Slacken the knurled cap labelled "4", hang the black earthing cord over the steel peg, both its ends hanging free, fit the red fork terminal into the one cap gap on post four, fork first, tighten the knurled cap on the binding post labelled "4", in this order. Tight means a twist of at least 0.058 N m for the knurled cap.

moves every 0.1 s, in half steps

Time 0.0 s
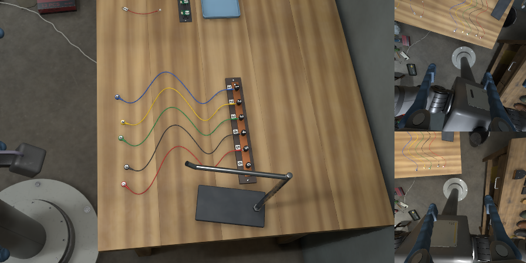C568 R446633281500600500519500402124e437598204 L435624355500600500519500402124e413592428

L500500500500500500460
L506504499500500500460
L516512500500498500460
L534530500
L557548501499496498460
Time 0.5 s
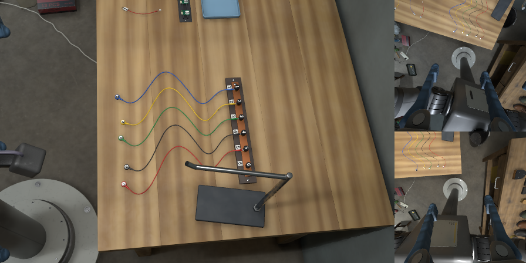C568 R446633281500600500519500402124e437598204 L438626355500600500520500402097e414593428

L581570499499496498460
L604588498499494498460
L618600499501494497460
L624606498501494497500
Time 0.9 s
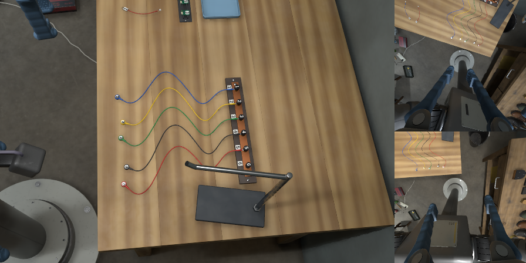C568 R446633281500600500519500402124e437598204 L451637354500600500522500403034e422599428

L627608499500494496500
L627608499
L627608499500496496500
L627608499500494496500
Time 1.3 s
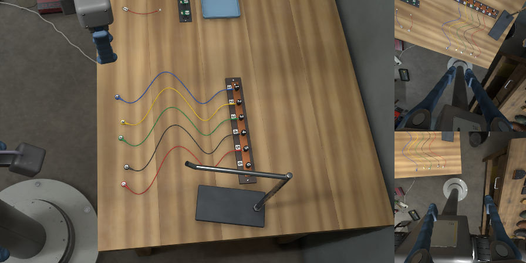C568 R446633281500600500519500402124e437598204 L472656354501600500525500403024e433607425

L627608499
L630608500500494496500
L630608500
L630608500499494494500
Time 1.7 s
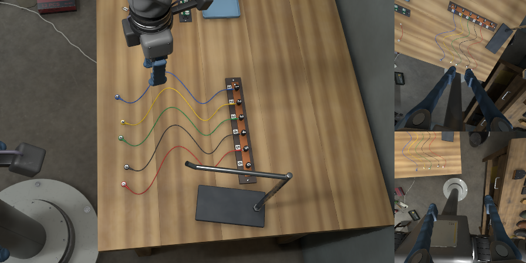C568 R446633281500600500519500402124e437598204 L496676354502600500529500404024e444616419

L629608498
L629608498499494494500
L629608498
L629608498500494496500
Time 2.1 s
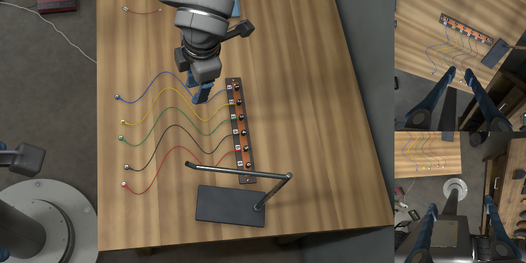C568 R446633281500600500519500402124e437598204 L518695354503600500532499405024e454626410

L623606499499494494500
L615604498499494494500
L602602499499494494500
L589600499
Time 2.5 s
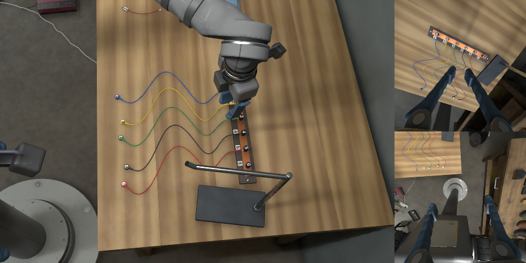C568 R446633281500600500519500402124e437598204 L538713354504600500535498406024e463639395

L570596498500494496500
L554592498
L540588499502496495500
L531586499500496496500
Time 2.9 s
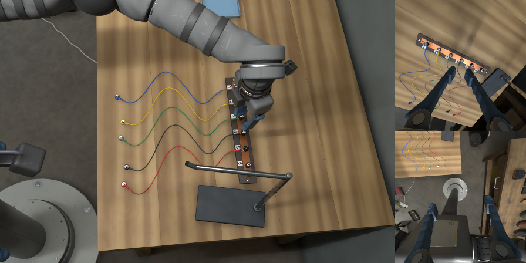C568 R446633281500600500519500402124e437598204 L548729354505600500537498407024e467651382

L522576499
L517558498500498496500
L511536499
L506518499
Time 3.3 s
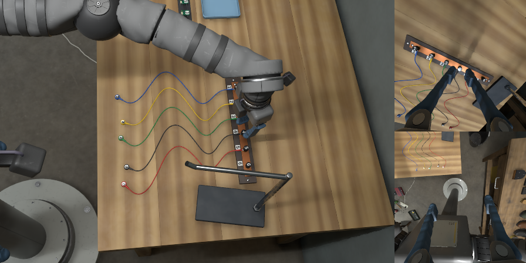C568 R446633281500600500519500402124e437598204 L551740353506600499538497408024e467659376

hold
hold
hold
hold
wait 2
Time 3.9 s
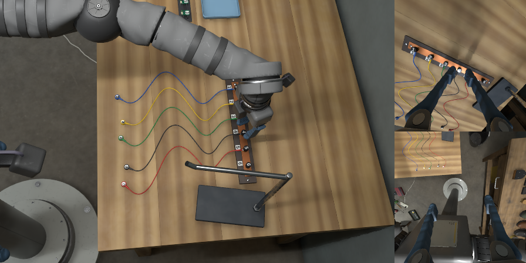C568 R446633281500600500519500402124e437598204 L551741354507600500538497408024e467659375

hold
L500508500
L498516501
L497526499
L497530499
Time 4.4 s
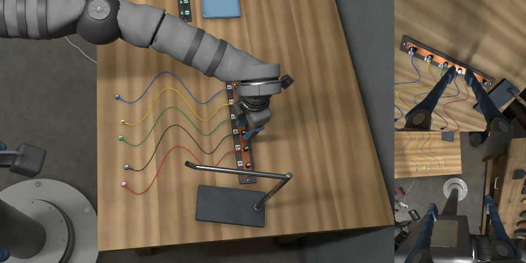C568 R446633281500600500519500402124e437598204 L551743354507600500538497408024e467660375

L497530499
L498526501
L500518500
hold
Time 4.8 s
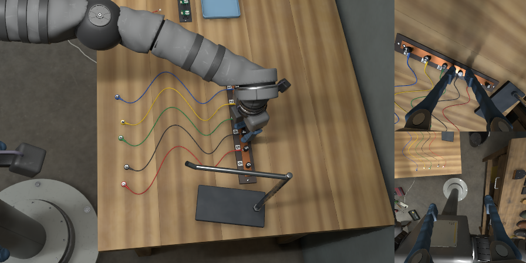C568 R446633281500600500519500402124e437598204 L551748354507600500538497408024e467663374

hold
hold
L500500500500500500484
hold
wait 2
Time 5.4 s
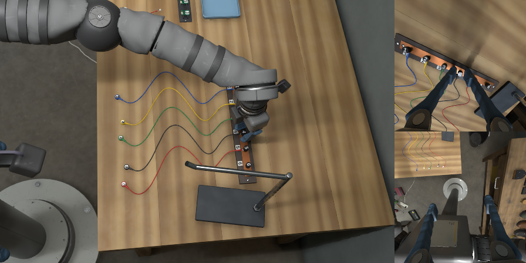C568 R446633281500600500519500402124e437598204 L551748353507600499538497408013e467664373

hold
hold
L500498500500492500496
L500498500498456501500
L500498500494414501500
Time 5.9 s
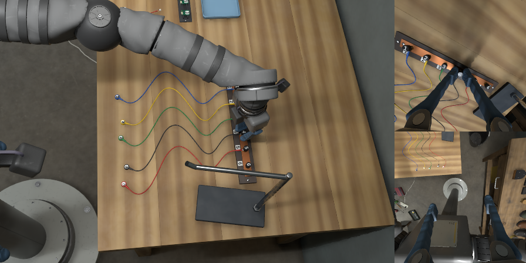C568 R446633281500600500519500402124e437598204 L551748353507600500545497411012e467664373

L500498500491384500500
L500500500491372500500
L500500500491368500500
L500500500491368500500
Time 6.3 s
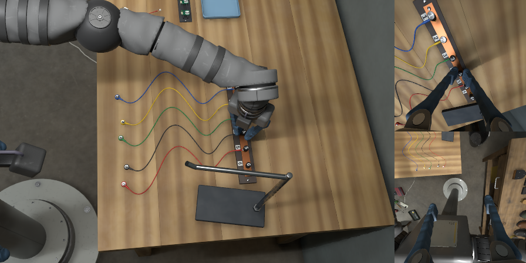C568 R446633281500600500519500402124e437598204 L550748353507600500592494462012e467664373

L500500500491368500500
L500500500489368501500
L500500500489366501500
L500500500491366500500
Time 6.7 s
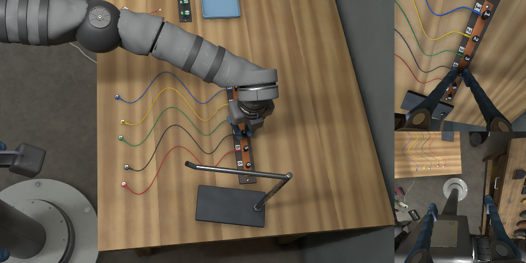C568 R446633281500600500519500402124e437598204 L550748353507600499592494538012e467664373

L501500502491366500500
L501500502491366500500
L501500502491366500500
L501500502491366500500
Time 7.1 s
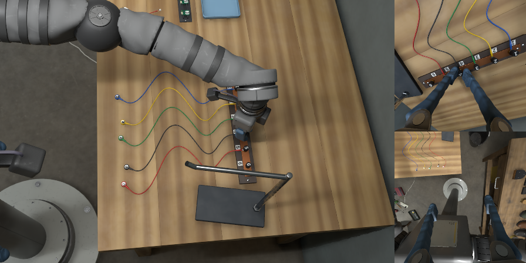C568 R446633281500600500519500402124e437598204 L550748353507600500538498592012e467664373

L501500502491368500500
L501500502491368500500
L501500502491366500500
L501500502489366501500
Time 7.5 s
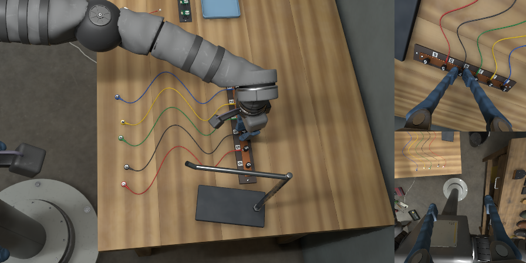C568 R446633281500600500519500402124e437598204 L550748353507600500471502596012e467665374

L501500502489366501500
L501500502491366500500
L501500502491366500500
L501502502491368500500
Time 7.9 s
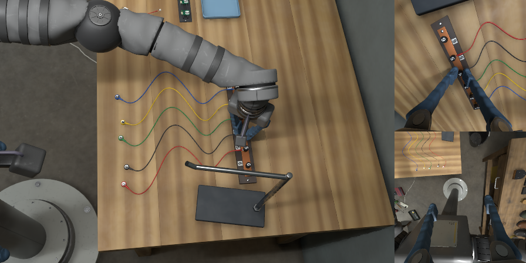C568 R446633281500600500519500402124e437598204 L550748353507600500408507538012e467665374

L501502502491368500500
L501502502492368502500
L501502502492366502500
L501502502489366501500
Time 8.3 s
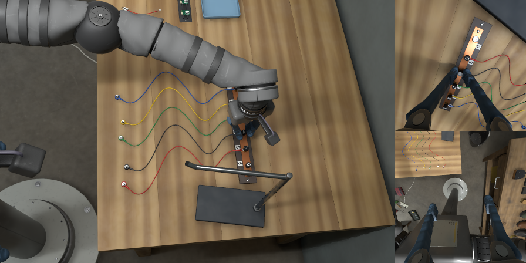C568 R446633281500600500519500402124e437598204 L550748353507600500408506461012e467666373

L501502502491366500500
L501502502491370500500
L501502502492392502500
L501502502494416501500
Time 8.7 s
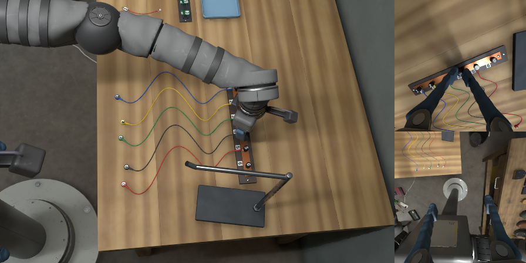C568 R446633281500600500519500402124e437598204 L551747353507600500459503409012e467666373

L501502502496434500504
L500502500496440500500e498512508
L501502502496450500500e495518507
L501502502497468499500e496518505
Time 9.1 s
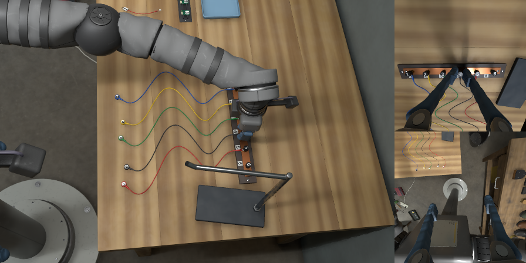C568 R446633281500600500519500402124e437598204 L551747353507600500495500400012e466667373

hold
hold
hold
hold
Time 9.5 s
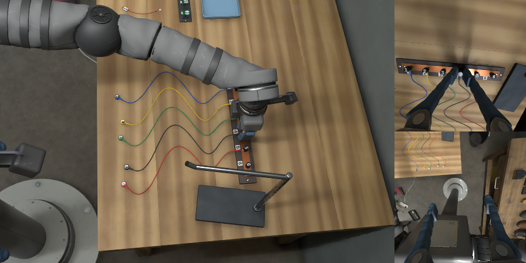C568 R446633281500600500519500402124e437598204 L551747353507600500502500400012e466669373

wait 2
L501502502500500500510
L501502502500500500509
hold
L498504501500502500500
